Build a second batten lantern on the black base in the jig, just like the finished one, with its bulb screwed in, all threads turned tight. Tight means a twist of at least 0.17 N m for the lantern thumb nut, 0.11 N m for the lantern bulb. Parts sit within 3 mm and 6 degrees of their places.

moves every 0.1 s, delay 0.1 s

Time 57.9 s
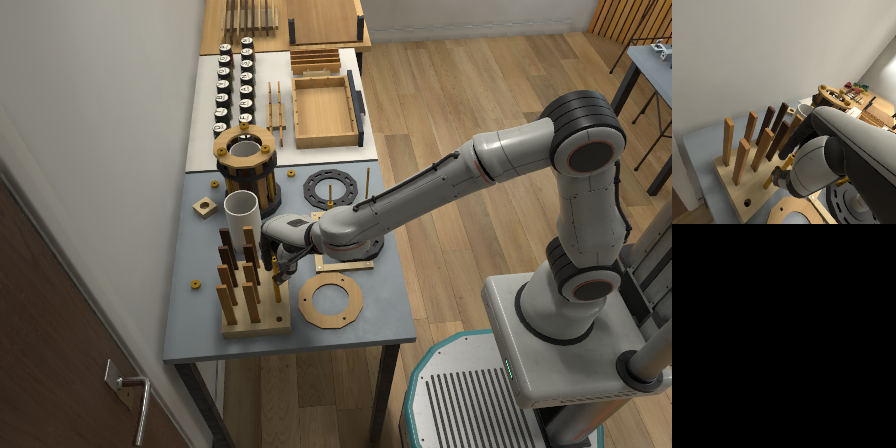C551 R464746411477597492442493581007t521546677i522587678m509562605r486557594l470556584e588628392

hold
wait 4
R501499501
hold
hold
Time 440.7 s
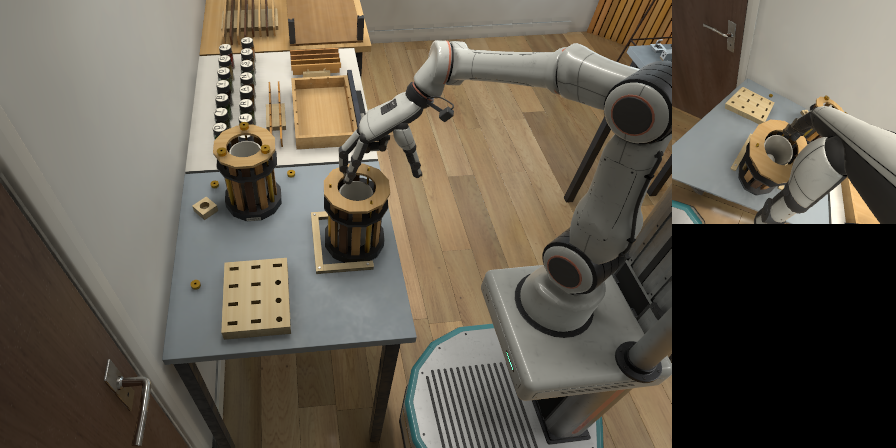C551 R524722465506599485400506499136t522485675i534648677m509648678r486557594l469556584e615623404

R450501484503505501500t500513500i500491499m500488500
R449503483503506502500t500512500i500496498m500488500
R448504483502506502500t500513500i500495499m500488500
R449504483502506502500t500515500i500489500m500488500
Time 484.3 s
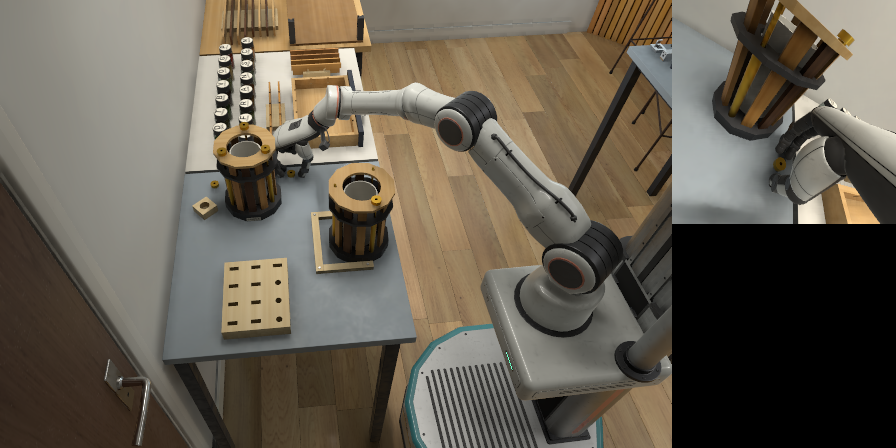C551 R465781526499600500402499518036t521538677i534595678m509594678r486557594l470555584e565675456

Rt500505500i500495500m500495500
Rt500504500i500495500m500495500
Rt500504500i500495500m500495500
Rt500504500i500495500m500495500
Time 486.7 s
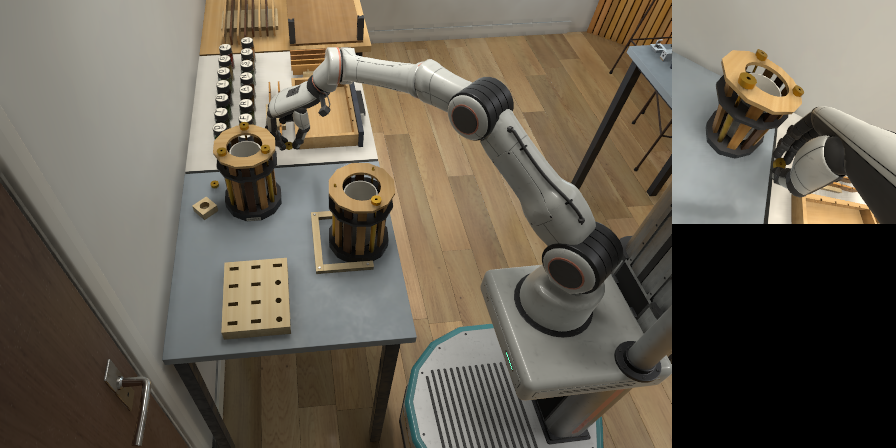C551 R465750526498600501402498518014t522549676i534583678m509584678r486560580l469559572e569663451

R509446483499492499500m499493497
R515454474499487499500
R518463466500483499500
R521472461499481500500
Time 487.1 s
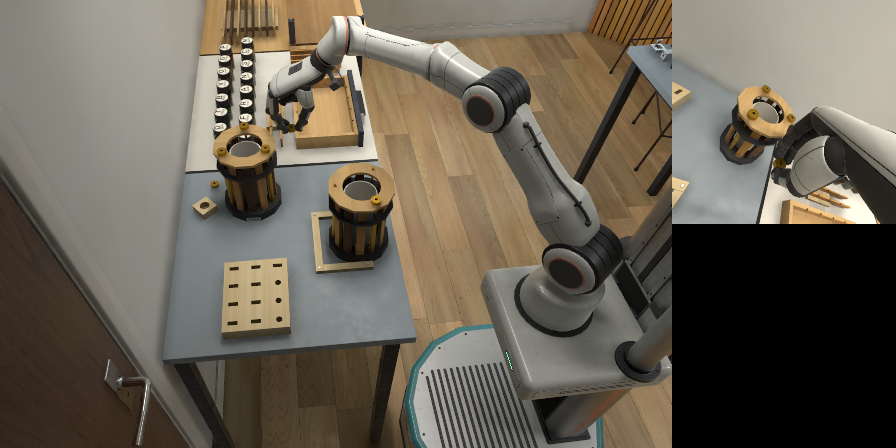C551 R469731520498600501400498506014t522549676i534583678m509584678r486561580l469559572e574655447

R521479459499481499500
R521485460499481499500
R520487460498480499500
R521489460498480499500
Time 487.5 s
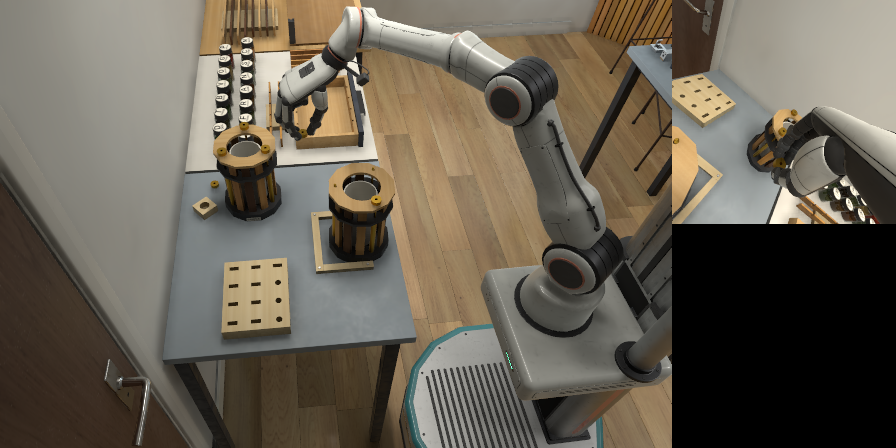C551 R479721501497600502403498475014t522549676i534583678m509584678r486561580l469559572e581644439

R521491460498480499500
R521494460498480498500
R520497460498481498500
R520498459498481499500
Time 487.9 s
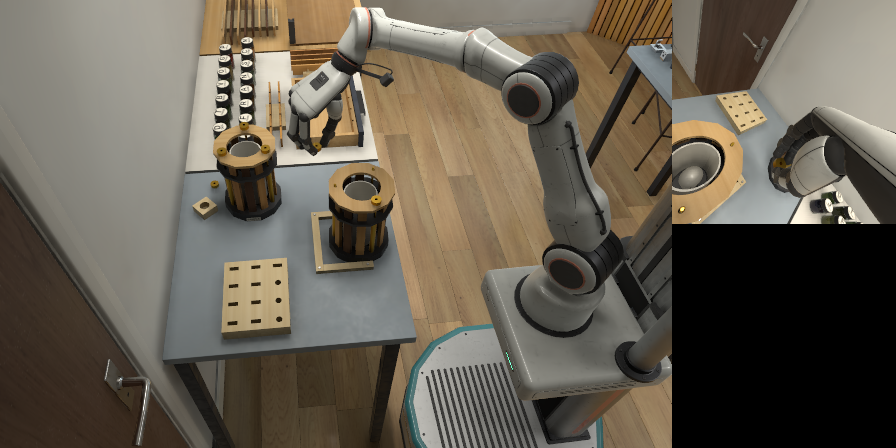C551 R488718485498600501415498448014t522549676i534583678m509584678r486561580l469559572e586638433

R520498459498480499500
R518499465499483498500
R515501471499486498500
R510506480498490499500
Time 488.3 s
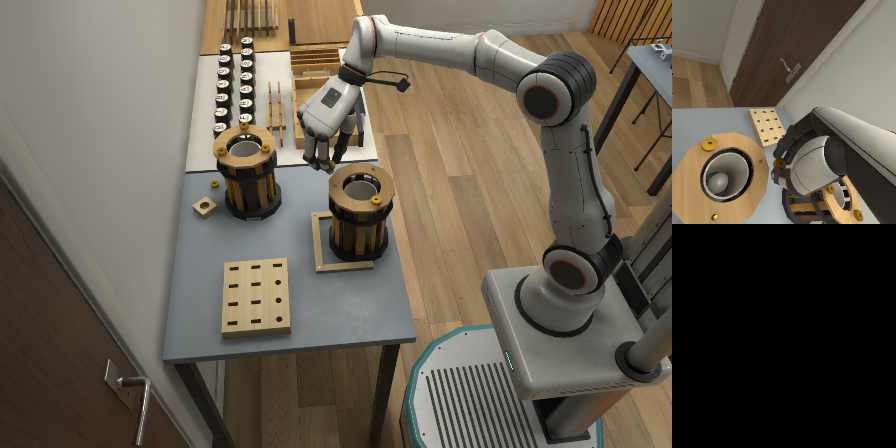C551 R496717469498600501431499427014t522549676i534583678m509584678r486561580l469559572e590634427

R506510489498494499500
R502511496
R501508498t501508498i499496499m500495498
R501504499
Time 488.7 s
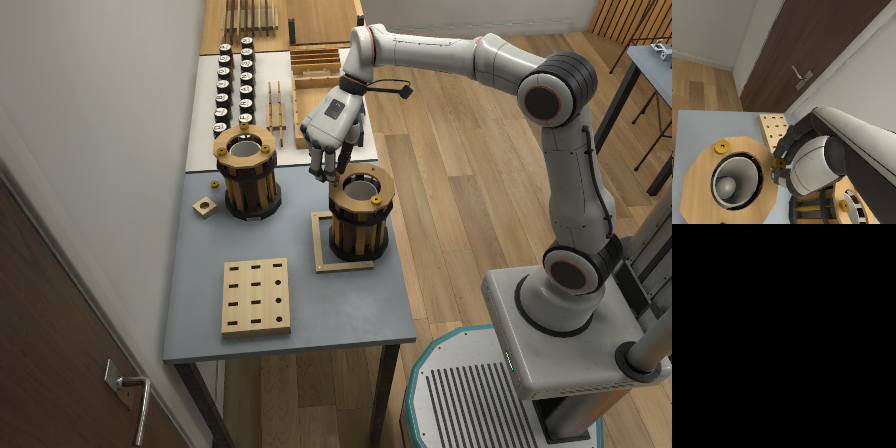C551 R498722465499600499437498422014t522549676i534583678m509584678r486561580l469559572e590633426

R501501499
Rt500509498
hold
hold
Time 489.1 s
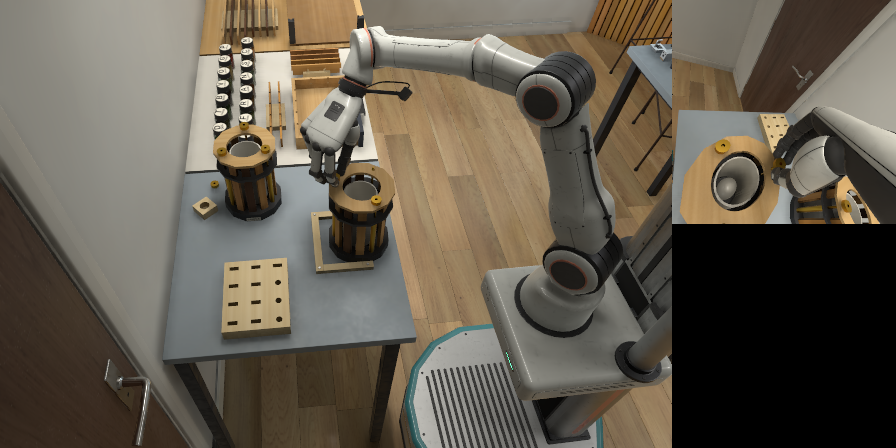C551 R498722465499600498437498422014t522548677i534583678m509584678r486561580l469559572e589634426

R501503500
R501506500
R501507500
R501505500
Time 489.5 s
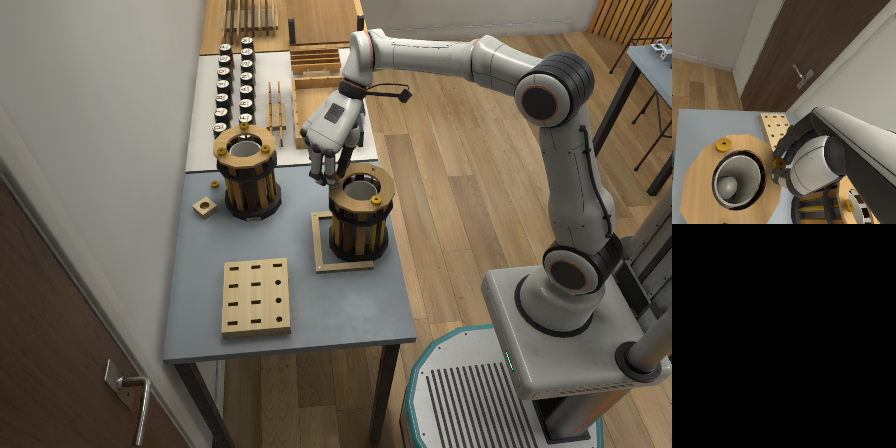C551 R498724465499600498437498422014t522548677i534583678m509584678r486561580l469559572e589634427

R501505499
R501504499500501500500
R501502499500508500500
R501500500501516500500
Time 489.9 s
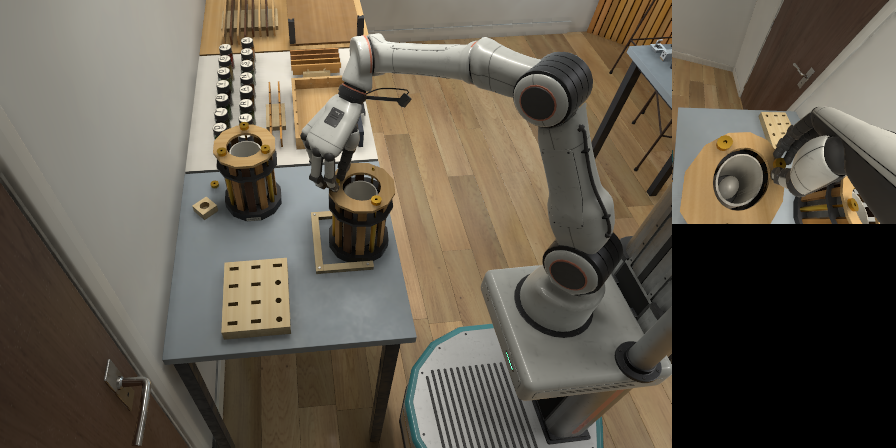C551 R498727465499600498437498423014t522548677i534584678m509584678r486561580l469559572e588634427

R501500499501519501500
R501500499501519501500t501510497
R501500499500519501500t501512497i498495498m500494498
R501500499500519501500t501513496i498494498m500493498
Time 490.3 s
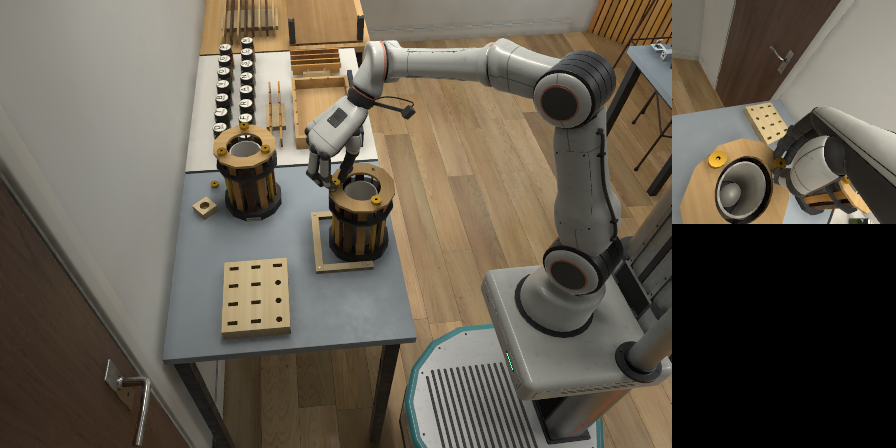C551 R498727465499600499417499445014t521548677i534584678m509584678r486561580l469559572e594630422

R501500499501519501500
R501500499501519500500
R501500499501519500500
R501500499501517501500
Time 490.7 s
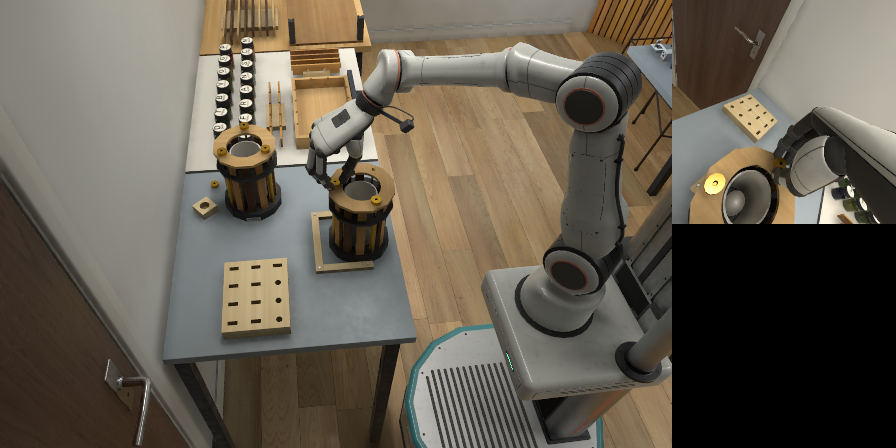C551 R498727465499600499404499472014t521549677i534584678m509584678r486561580l469559572e601627415

R501500500501511501500
hold
R500500500t501510497i499494498m500494497
Rt501511497
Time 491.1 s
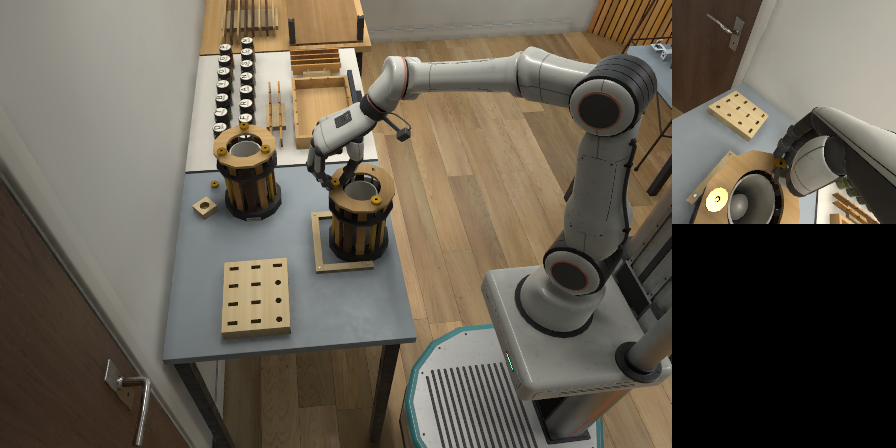C551 R498727465498600500401498485014t521549677i534584678m509584678r486561580l469559572e604625411

Rt501512497m499493497
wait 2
Rt501506498i499497499m500497499
Rt500499500i500499500m501500500
Ri500501500m501501500
Rt500499500i500502500m500502500
Rt500498500i500503500m500502500
Rt500497500i500503500m500503500
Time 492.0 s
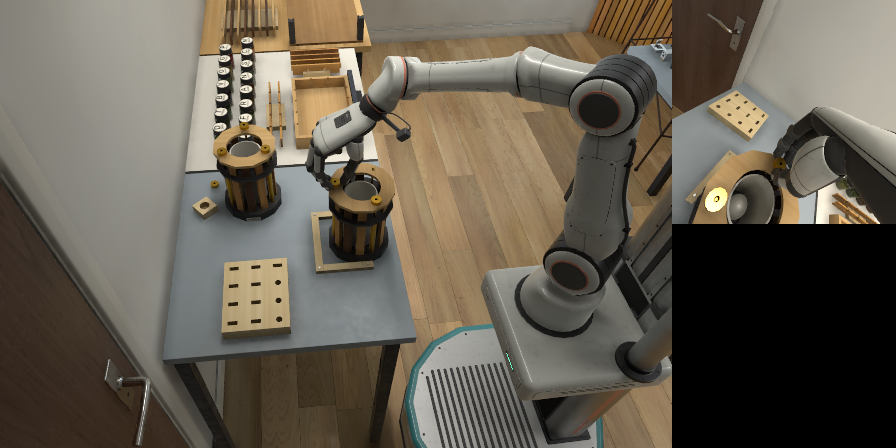C551 R498727465498600500401498484017t522547677i534585678m509585678r486561580l469559572e604625411

Rt500495500i500505500m500505500r500500504l501498505
Rt500497500r500498505l500498505
Ri500502500r500497510l501497508
Rl501498506
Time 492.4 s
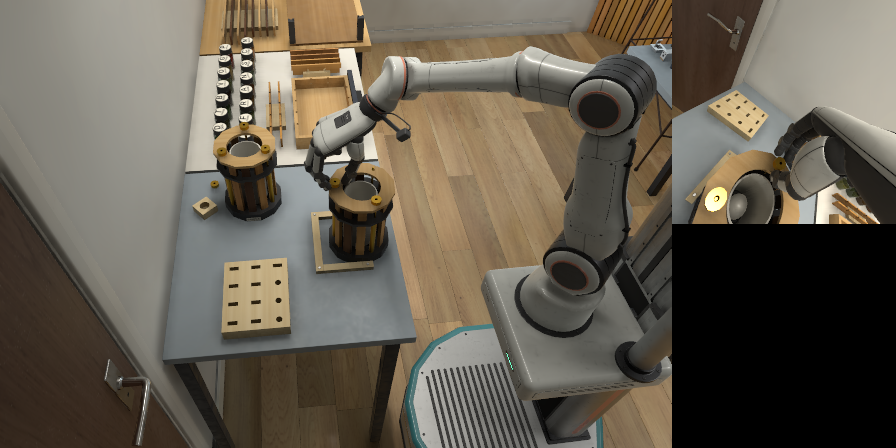C551 R498727465498600500401498484026t521542677i534590678m509590678r486560583l469557576e604625411

R499500505500500499500r500500505l500500504
R497500515500499498500r500500503l500500502
R494500517500498498500r500500503l501500503
R492500508500498499500l501500502
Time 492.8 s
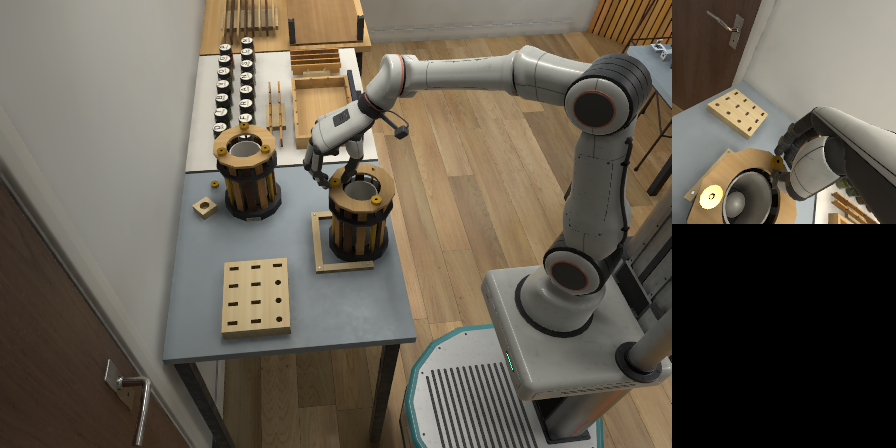C551 R498727467499600500401499484027t521542677i534590678m509591678r486558590l469556581e602626413

R495500488r500499502l501500502
R502499467501498500500
R511498464
R517499479500499500500
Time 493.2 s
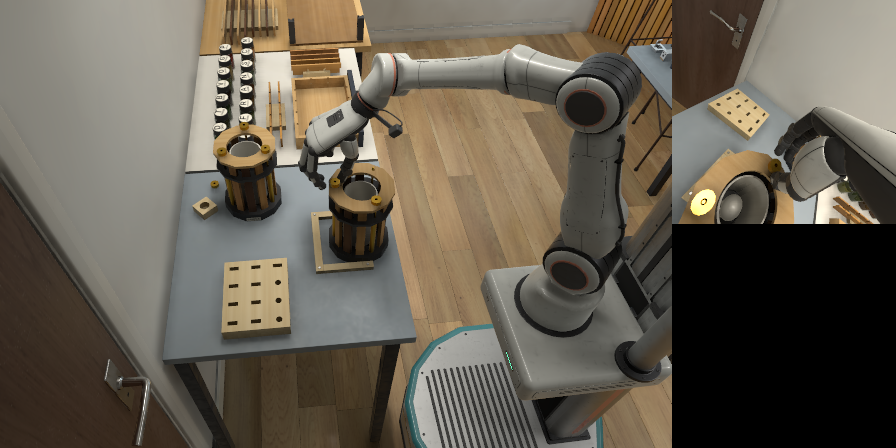C551 R496727465501600501402501481030t518539677i534590678m509591678r486557594l470556584e602626413

R514499507499498500500
R503499536499498500500
R491500539
R484501518500499499500m500496499
